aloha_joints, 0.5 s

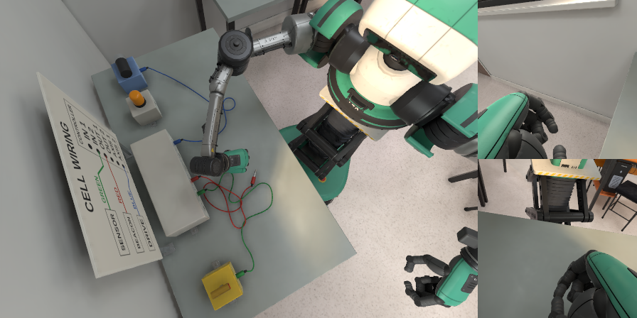R joints 108 27 -106 68 -56 106 82, 501 -171 49, -11 -36 -93, -83 55 -11, 0, tips 17 41 107, 19 53 108, 6 44 74, -10 40 66, -21 39 60. L joints 114 106 -77 133 79 -74 71, 442 372 209, 22 -31 -92, -82 -57 0, 8, tips 17 -31 106, 18 -63 108, 7 -43 74, -10 -40 66, -22 -39 60. Torso joints 165. Base. Camera 668 43 814, -21 -24 -95, -74 68 0
[1.992, 1.850, -1.347, 2.323, 1.382, -1.295, 1.233, 0.08, 0.017, -0.031, 0.106, 0.018, -0.063, 0.108, 0.007, -0.043, 0.074, -0.010, -0.040, 0.066, -0.022, -0.039, 0.060, 1.892, 0.473, -1.843, 1.182, -0.971, 1.848, 1.435, 0.00, 0.017, 0.041, 0.107, 0.019, 0.053, 0.108, 0.006, 0.044, 0.074, -0.010, 0.040, 0.066, -0.021, 0.039, 0.060, 0.165, 0.000, 0.000, 0.000]

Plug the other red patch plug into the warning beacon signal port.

[1.992, 1.849, -1.347, 2.324, 1.382, -1.296, 1.234, 0.08, 0.018, -0.030, 0.106, 0.018, -0.063, 0.108, 0.006, -0.043, 0.074, -0.010, -0.040, 0.066, -0.021, -0.039, 0.060, 1.853, 0.407, -1.786, 1.019, -0.830, 1.790, 1.661, 0.08, 0.017, 0.031, 0.107, 0.018, 0.063, 0.108, 0.006, 0.044, 0.074, -0.010, 0.040, 0.066, -0.021, 0.039, 0.060, 0.165, 0.000, 0.000, 0.000]
